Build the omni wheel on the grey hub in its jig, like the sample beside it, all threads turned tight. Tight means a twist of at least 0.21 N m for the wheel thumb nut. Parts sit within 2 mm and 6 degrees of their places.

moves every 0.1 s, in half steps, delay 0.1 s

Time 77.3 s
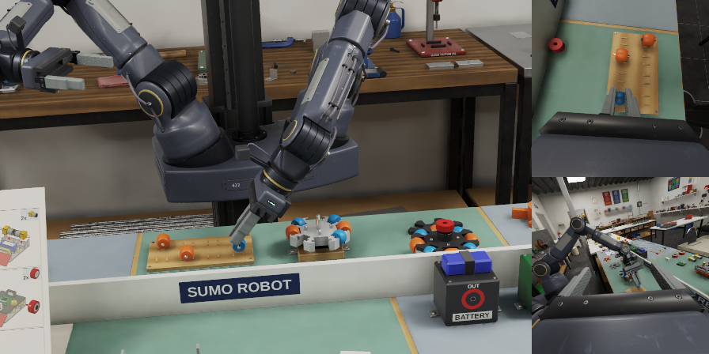C521 R416595637596507472471510405110e383561722 L477668603438578493489500599015e545575662

L582448484496440516500
L608448478493424521500
L612462480491422520500
L603480482490430515500
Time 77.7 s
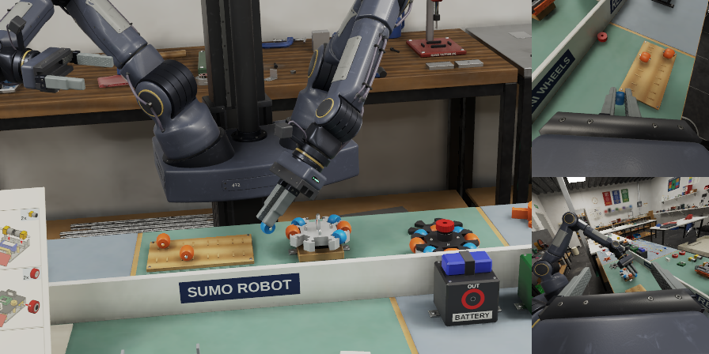C521 R416595637596507472471510405110e383561722 L497658599440569460444500583015e562567674

L574502489491450508500
L544516493496470504500
L520518497497486503500
L506512500
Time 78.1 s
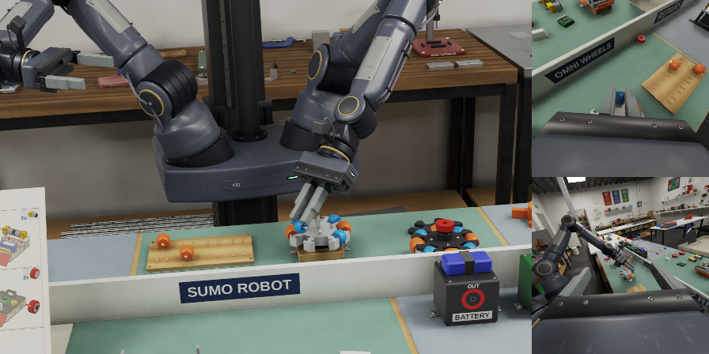C521 R416595637596507472471510405110e383561722 L507660597450565443425500566015e574572677

hold
L499500501
L500500503
hold
hold
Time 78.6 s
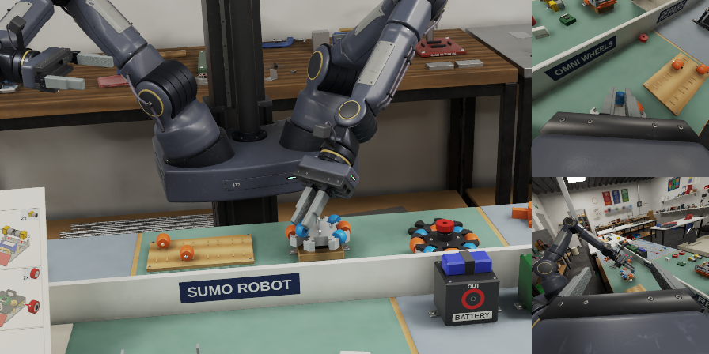C521 R416595637596507472471510405110e383561722 L507661597450564442425500566015e576573677

L501500501
L500502500
L500502500
L500502500
L501502501
